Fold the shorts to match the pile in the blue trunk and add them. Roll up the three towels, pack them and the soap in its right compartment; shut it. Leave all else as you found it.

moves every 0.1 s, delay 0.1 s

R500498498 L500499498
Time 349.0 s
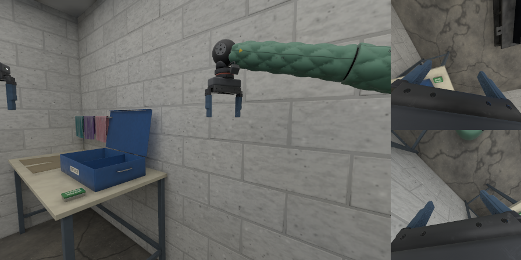C505 R525503397500600500409500459110e626484329 L350498366500600500409500459110e355476243 E476504

E509503
E530511
E562523
E597535
E626545
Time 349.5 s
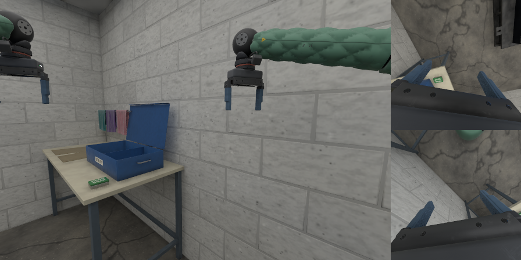C508 R549501391500600500404500473110e639483310 L372496386500600500404500472110e359474263 E484507

E646552
E653555
E649554
E630547
E601537
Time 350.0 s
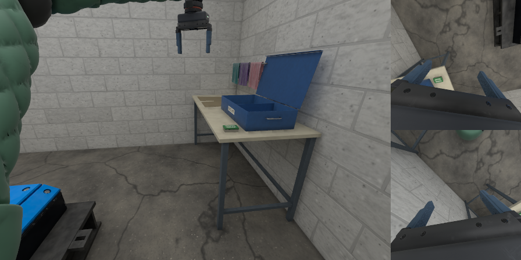C523 R648495314500600500410500545110e659477193 L513490430500600500410500544110e421468348 E526522

R498499500 E565524
hold
hold
hold
hold
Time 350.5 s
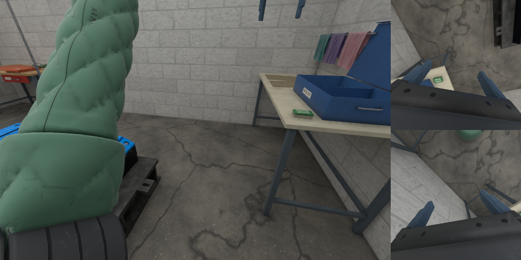C529 R667493269500600500427500568110e643474149 L571488418500600500427500568110e459465366 E543529

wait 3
R498497499 L498497500
R498494499e502495507 L498494500e508499503
R499490500e502490507 L498491500e508494503
R498486500e502486507 L498487500e508490503
R498482500e502484507 L498483500e508487503
